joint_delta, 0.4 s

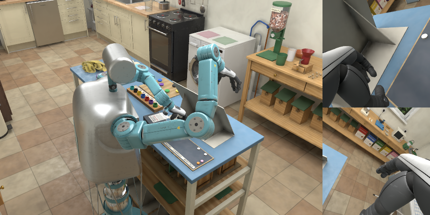R joints 114 38 -55 90 75 -113 44, 489 -231 488, 0 0 -100, 100 0 0, 96, tips 15 -12 123, 21 106 124, 4 106 125. L joints 82 39 -96 125 37 -79 85, 438 107 89, -1 0 -100, -99 12 1, 12, tips 17 -28 106, 17 -66 108, 6 -43 74. Torso joints 369. Base. Camera -134 -1122 1090, 29 79 -55, 94 -35 0

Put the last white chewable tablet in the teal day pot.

R500500500500500500500500 L470319501320482531475501i500500500m500500500
